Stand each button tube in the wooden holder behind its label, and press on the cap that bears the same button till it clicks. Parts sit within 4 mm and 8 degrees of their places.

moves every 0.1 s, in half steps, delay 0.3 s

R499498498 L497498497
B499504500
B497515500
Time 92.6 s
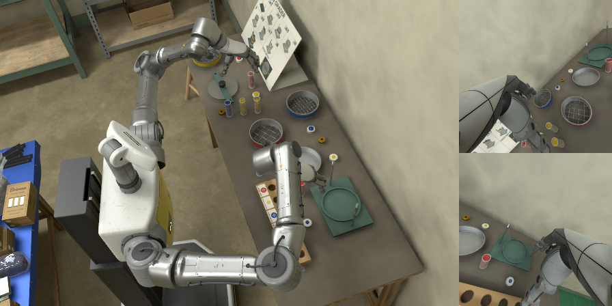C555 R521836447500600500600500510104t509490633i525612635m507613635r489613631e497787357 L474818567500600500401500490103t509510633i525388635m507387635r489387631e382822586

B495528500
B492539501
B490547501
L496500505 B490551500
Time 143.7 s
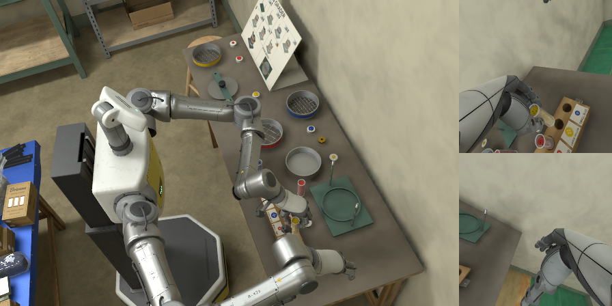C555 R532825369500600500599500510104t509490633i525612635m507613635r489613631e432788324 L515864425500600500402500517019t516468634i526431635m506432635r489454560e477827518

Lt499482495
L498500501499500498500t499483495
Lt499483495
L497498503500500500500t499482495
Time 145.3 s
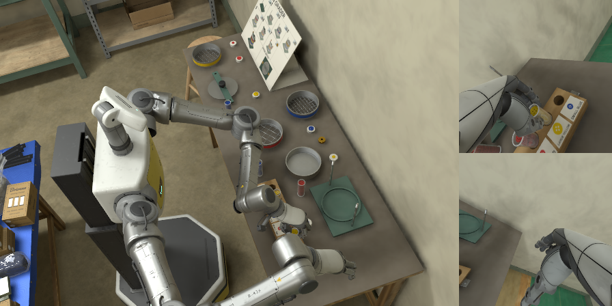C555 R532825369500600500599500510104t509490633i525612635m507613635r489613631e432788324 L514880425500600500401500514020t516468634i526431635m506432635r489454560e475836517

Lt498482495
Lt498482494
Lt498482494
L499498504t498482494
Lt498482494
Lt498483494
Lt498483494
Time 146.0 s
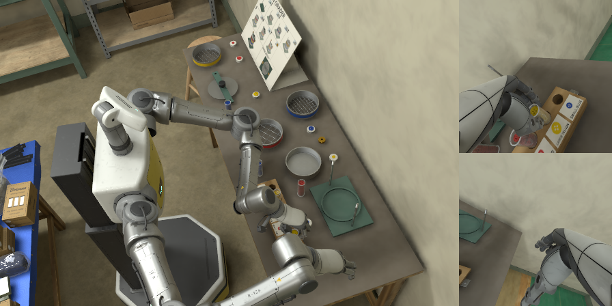C555 R532825369500600500599500510104t509490633i525612635m507613635r489613631e432788324 L514881425500600500401500514019t516467634i526431635m506432635r489454560e475837517

Lt498483495
Lt498482495m501507497
Lt499491498i499504499m500504499
L497498503t500500499i500500501m499500500
Lt500501500i500499500m499500500
Lm500499500
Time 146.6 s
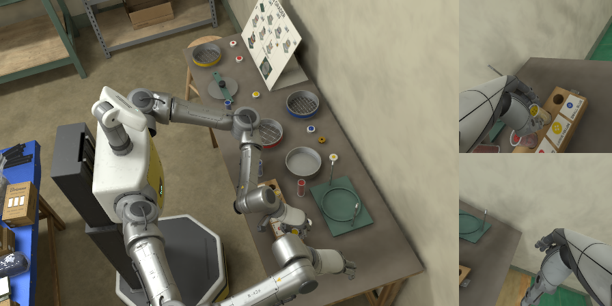C555 R532825369500600500599500510104t509490633i525612635m507613635r489613631e432788324 L514881425500600500401500514020t516468634i526431635m507432635r489454560e475837517

L498498501i500499499
Lt500501500i500499500m500498500
Li500499500
hold
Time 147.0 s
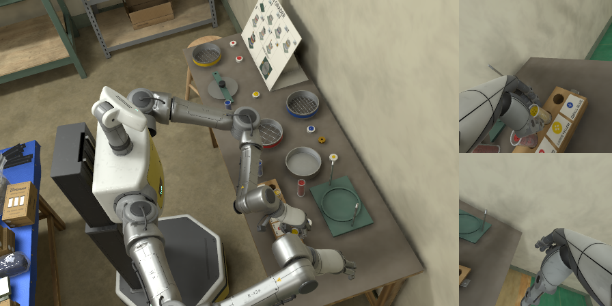C555 R532825369500600500599500510104t509490633i525612635m507613635r489613631e432788324 L514881425500600500401500514023t515470634i526430635m506430635r489454560e475837517

L497490503t500502500i500498500m500498500
L499478504t499506500i500493500m500493500r500502504
L500462508500498500500t499507500i500492500m501491500r500501506e506476502
L501450517500496500500t499506500r500501506e508468509
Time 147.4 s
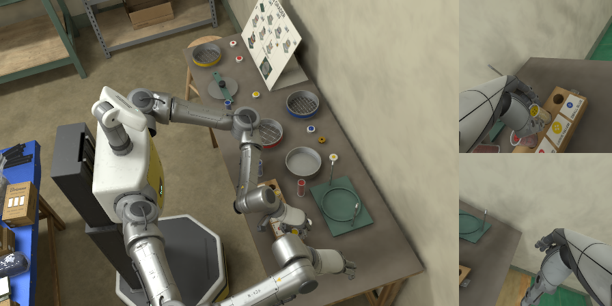C555 R532825369500600500599500510104t509490633i525612635m507613635r489613631e432788324 L514881425500600500401500514025t515471634i526429635m506429635r489454560e475836517

L505446537500494500500r500501506
L512452564500492500500i499499500r500501505
L515464582500492500500r500501504
L516482593499492502500
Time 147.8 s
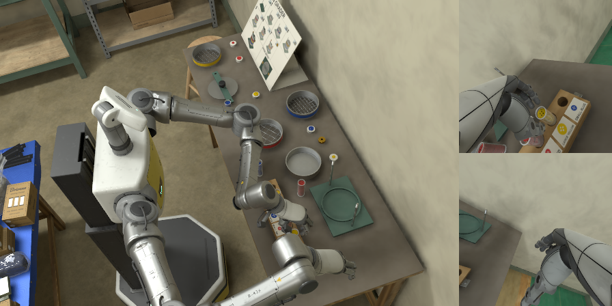C555 R532825369500600500599500510104t509490633i525612635m507613635r489613631e432788324 L515872428500600500401500512041t514478634i526421635m507420635r489455566e476831521

L519494596499490502500e495498578
L519500596502490501500
L517502595502490501500
L518502593502490501500
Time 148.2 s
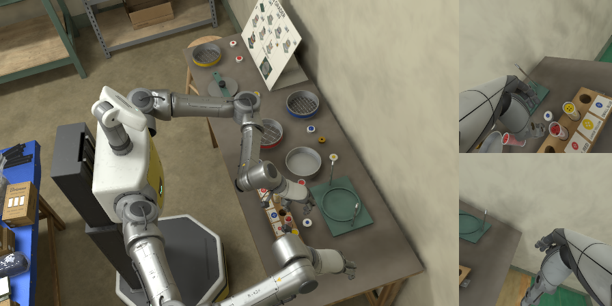C555 R532825369500600500599500510104t509490633i525612635m507613635r489613631e432788324 L518866446500600499400500505042t514478634i525420635m507420635r489456571e476830537

L516504586500492500500
L512508571500492500500
L509514553e487504536
L507516533502496501500e491502522
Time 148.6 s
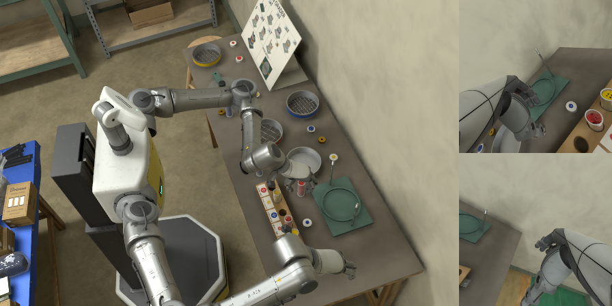C555 R532825369500600500599500510104t509490633i525612635m507613635r489613631e432788324 L523867466500600500400500498042t514478634i525420635m507420635r489456571e472831553

L501514519
hold
hold
hold
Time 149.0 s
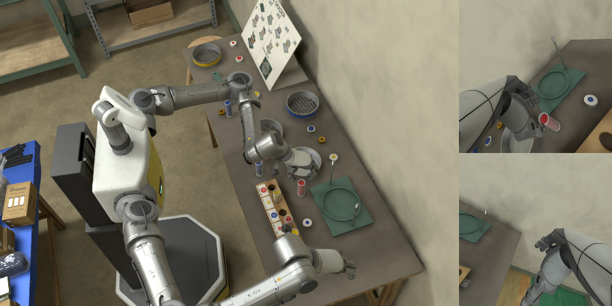C555 R532825369500600500599500510104t509490633i525612635m507613635r489613631e432788324 L525870476499600500400499494042t514478634i525420635m507420635r489456571e470832559

L498516499
L499534498499500498500
L498540499
L498538501t500499500m500502500
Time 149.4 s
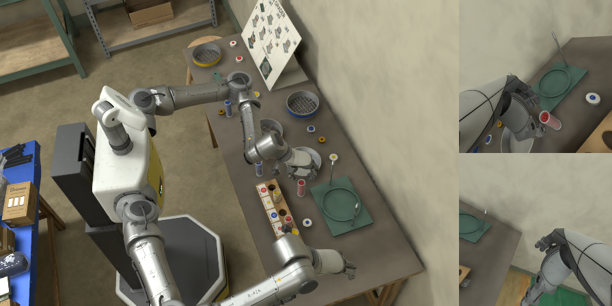C555 R532825369500600500599500510104t509490633i525612635m507613635r489613631e432788324 L525871477500600500400500494042t514478634i525420635m507420635r489456571e470833559

L498532501t501495500i500504500m500505500
L498522501t501492500i500507500m500509500
L498510501t502490500i500510500m500510500
Lt501492500i500509500m500505500
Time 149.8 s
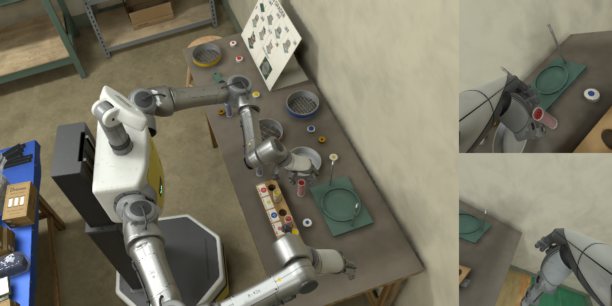C555 R532825369500600500599500510104t509490633i525612635m507613635r489613631e432788324 L525880476500600500400500494041t514478634i525420635m507421635r489456571e468839559

Lt500497500i500504500m500505500
L498498501t500502500i500499500m500501500
Lt500494498i500502499m500504498
Lt501485496i499506498m500506497r500500497
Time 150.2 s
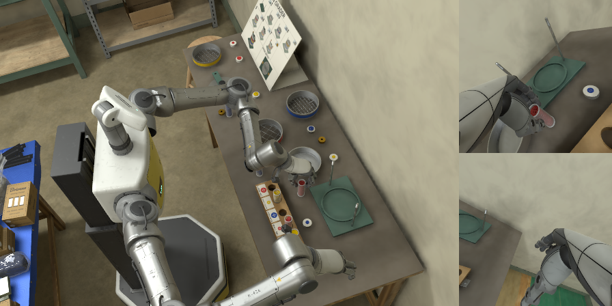C555 R532825369500600500599500510104t509490633i525612635m507613635r489613631e432788324 L525882476500600500400500494023t515469634i525430635m507430636r489456571e468840559

Lt501486496
Lt501487497r500500497
Lt501488497m499506498r500500497
Lt501488497r500500497
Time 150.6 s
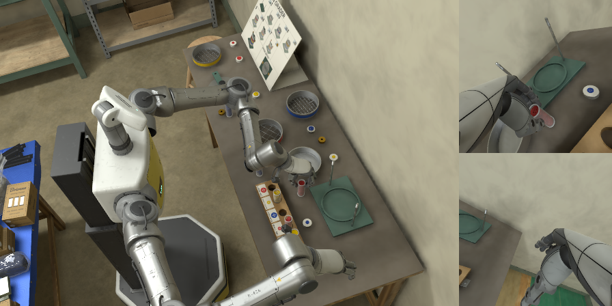C555 R532825369500600500599500510104t509490633i525612635m507613635r489613631e432788324 L525882476500600500400500494021t516468634i525430635m507431635r489456569e468840559

Lt501488497r500500497
Lt501488497r500499497
L498490501t500488497r500499497
L498476501t500488497r500499497
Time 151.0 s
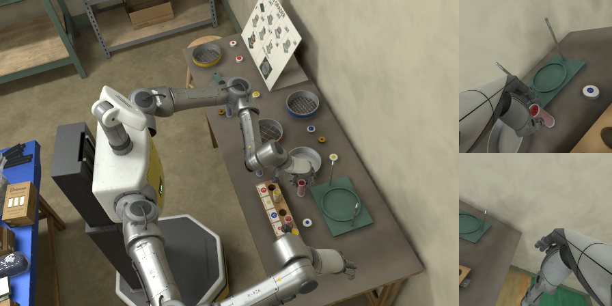C555 R532825369500600500599500510104t509490633i525612635m507613635r489613631e432788324 L525882476500600500400500494020t516468634i525430635m506431635r489456566e468840559

L491462502500496500500t500488497e509476498
L484450504500492500500t500488497r500499498
L467444507500488500500t500487497i499507499m500507498
L445446510500486500500t500485495i499508498m500508497r500498499
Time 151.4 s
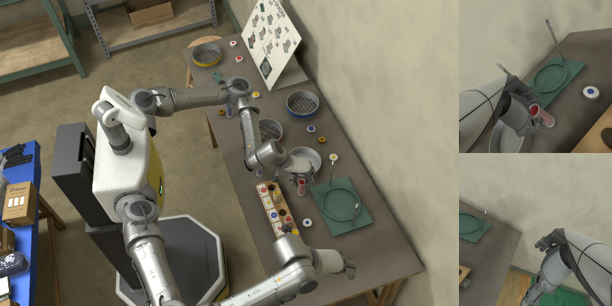C555 R532825369500600500599500510104t509490633i525612635m507613635r489613631e432788324 L525879476500600500400500494020t516468634i525430635m506431635r489455562e469837559

L428460511500484500500t501483495i499509498m500509497e503470509
L417478512501484502500t501482494e507446512
L421494514501484502500t501483494e507440512
L431504513501484502500t500483494i499509497e506456502
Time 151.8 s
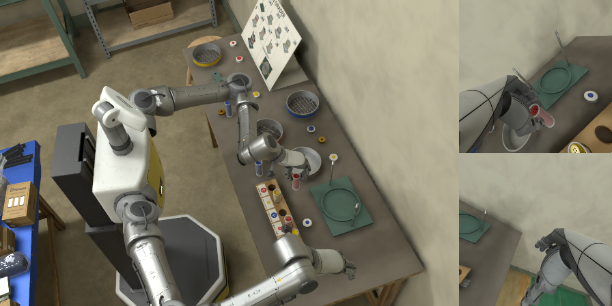C555 R532825369500600500599500510104t509490633i525612635m507613635r489613631e432788324 L516868477501600499401501484020t516468634i525431635m507431635r489454560e470832560

L450510508501488502500t500483494e505470497
L469514505501492502500t500483495e504484495
L482514505t500483495e502490501
Lt500483495
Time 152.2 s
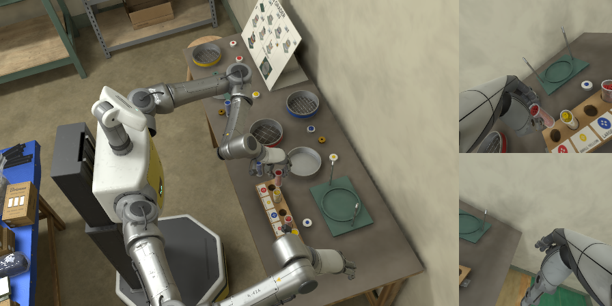C555 R532825369500600500599500510104t509490633i525612635m507613635r489613631e432788324 L500867479501600499404501473020t516467633i526431635m507431635r489453560e471822562

Lt500482495
Lt500482495
Lt500482495
L496502501t500482494
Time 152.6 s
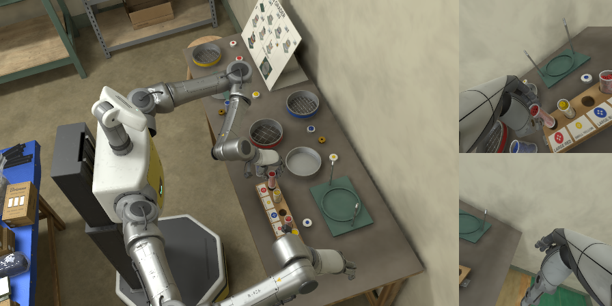C555 R532825369500600500599500510104t509490633i525612635m507613635r489613631e432789324 L498870480500600500404500470020t516468634i526431635m507432635r489453560e471821562

L494510500499500496500t500482494e501498498
L493518502t500482494e501496498
L495524503t500483494e501496498
L497528503t500483494e501500498
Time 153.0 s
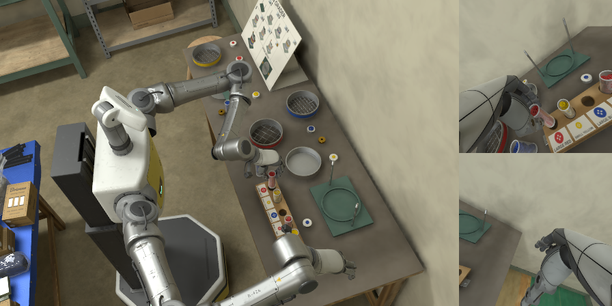C555 R532825369500600500599500510104t509490633i525612635m507613635r489613631e432788324 L497870480501600500404500470020t516468634i526431635m507432635r489453560e471821562

L498530501t500483495e500508500
L498528501t500483495
L498522501t500483495
L498514501t500482495
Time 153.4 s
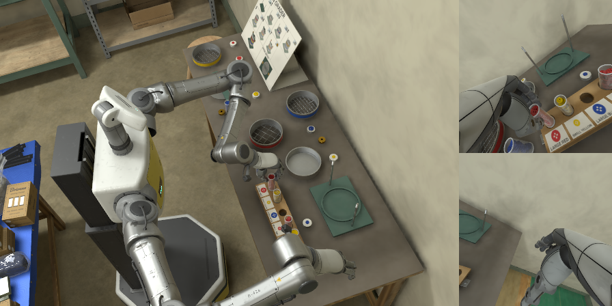C555 R532825369500600500599500510104t509490633i525612635m507613635r489613631e432789324 L497876480502600500404502470020t516468633i526431635m507432635r489453560e471821562

Lt500482495
Lt500482495
Lt500482495
Lt500482495
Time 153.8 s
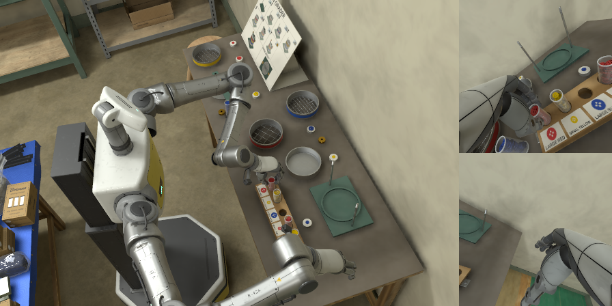C555 R532825369500600500599500510104t509490633i525612635m507613635r489613631e432789324 L497881480502600500404502470020t516468634i526431635m507432635r489453560e471823561

Lt500491498i499504499m500504499
Lt500500499i500501500m500501500
Lt500501500i500499500m500499500
hold
Lt500500499i500499500m500499500
Lt500501500i500499500m500499500
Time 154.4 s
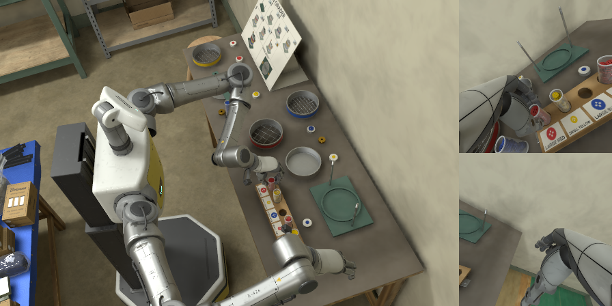C555 R532825369500600500599500510104t509490633i525612635m507613635r489613631e432789324 L497881480502600500404502470023t515470634i526430635m507431636r489453560e471823561

Li500498500m500498500
hold
L499490504t500503500i500497500m500497500
L499476504501502498500t499506500i500493500m500492500r500502505
L501460511501506498500t499507500i500493500m500492500r500503507
L504446520500510500500r500503507
L514444542499514502500r500501506
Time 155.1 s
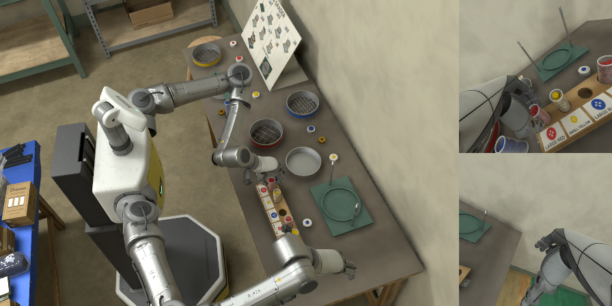C555 R532825369500600500599500510104t509490633i525612635m507613635r489613631e432789324 L497879480502600500404502471029t515472634i526427635m507427636r489453560e471822562

L527452569500516500500i500499500e464456577
L534468588500516500500t500501500r500500503e449464591
L537484597498516499500e435476595
L539496600498516499500
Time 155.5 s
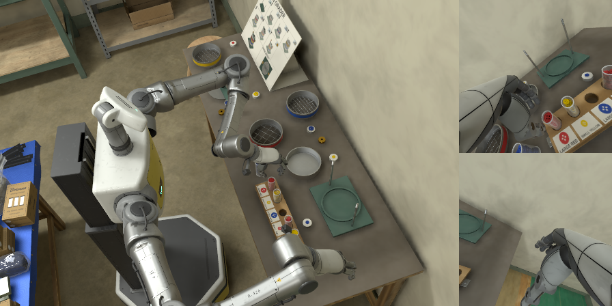C555 R532825369500600500599500510104t509490633i525612635m507613635r489613631e432789324 L500869487502600500402502479041t514478634i526421635m507420636r489456569e466813573

L538500601500518500500
L536500601500518500500
L534500602500518500500
L527498602500518500500
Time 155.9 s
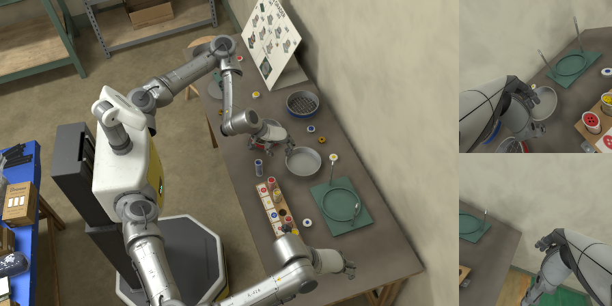C555 R532825369500600500599500510104t509490633i525612635m507613635r489613631e432788324 L508866508502600500400502492042t514479634i526420635m507420636r489456571e451809593

L516500605498518499500e425478553
L499500606498518499500e420472549
L483500605500518500500
L465500600500518500500
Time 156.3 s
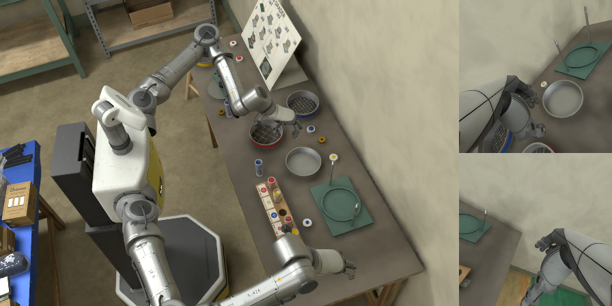C555 R532825369500600500599500510104t509490633i525612635m507613635r489613631e432788324 L515866530501600500400501506042t514479634i526420635m507420636r489456571e435805606

L447500591500520500500
L430500579500520500500
L416498569500518500500
L410500556499518502500
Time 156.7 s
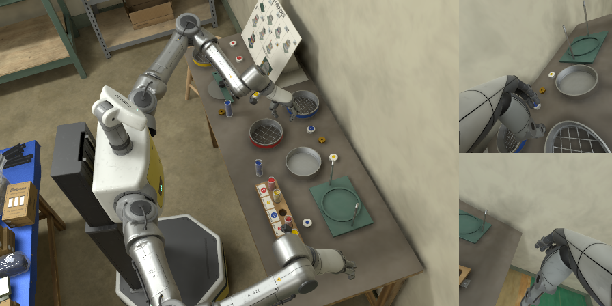C555 R532825369500600500599500510104t509490633i525612635m507613635r489613631e432789324 L510867552501600499402501521042t514479634i526420635m507420636r489456571e414799616

L404500548499518502500
L401502543499518502500
L400502541501518504500
L400502539501518504500
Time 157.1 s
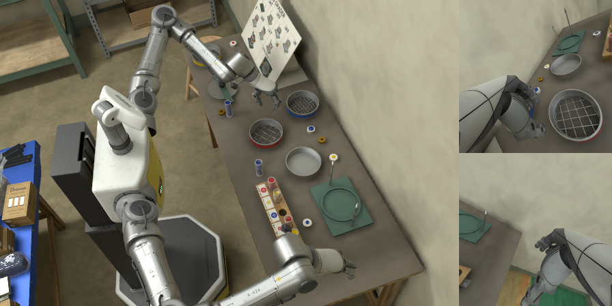C555 R532824369500600500599500510104t509490633i525612635m507613635r489613631e432789324 L492866566502600500406502535042t514479634i526420635m507420636r489456571e391791619

L403502537499518502500
L412504536499516502500
L424508529499516504500
L444514520501516504500
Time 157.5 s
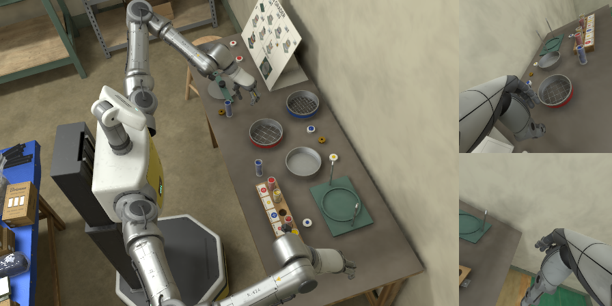C555 R532825369500600500599500510104t509490633i525612635m507613635r489613631e432789324 L471867576502600500412501548042t514479634i526420635m507420636r489456571e369782616

L463518512501516504500
L479516506499512504500
hold
hold
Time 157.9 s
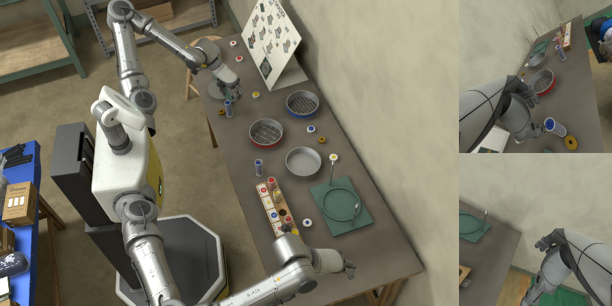C555 R532824369500600500599500510104t509490633i525612635m507613635r489613631e433789324 L456869582501600500418501558042t514479634i526420635m507420636r489456571e360778613

hold
hold
hold
L496500499
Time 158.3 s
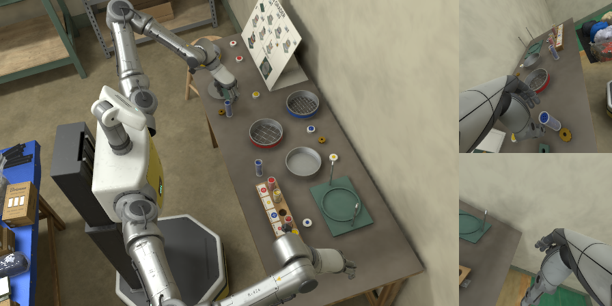C555 R532825369500600500599500510104t509490633i525612635m507613635r489613631e433789324 L455870582500600500421500561042t514479634i526420635m507420636r489456571e360779613

hold
L498500499
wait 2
L498516501
L498534501502500501500
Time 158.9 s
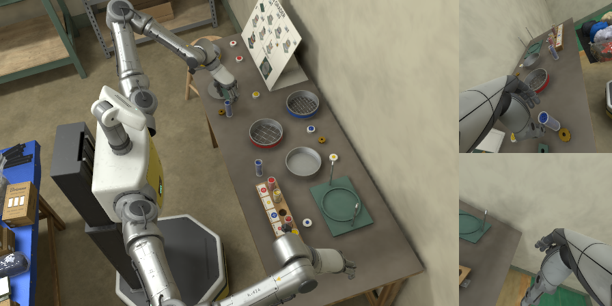C555 R532825369500600500599500510104t509490633i525612635m507613635r489613631e433789324 L455871582500600500421500561042t514479634i526420635m507420636r489456571e360779613

L498540501
L498538499t500499500i500501500m500502499
L498530499501500498500t501495500i500504500m500506499
L498522499t501492500i500508500m500509500
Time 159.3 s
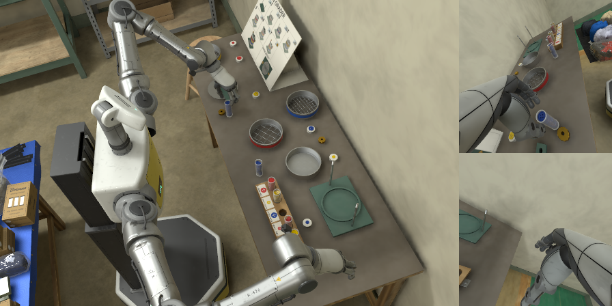C555 R532825369500600500599500510104t509490633i525612635m507613635r489613631e433789324 L455876582499600500421499561042t514479634i526420635m507420636r489456571e364780614

L496510499t502490500i500510500m500511500
Lt500499500i499500500m500499500
Lt500493499i499503500m500503499r500500499
Lt501487496i499505498m500505497r500500497
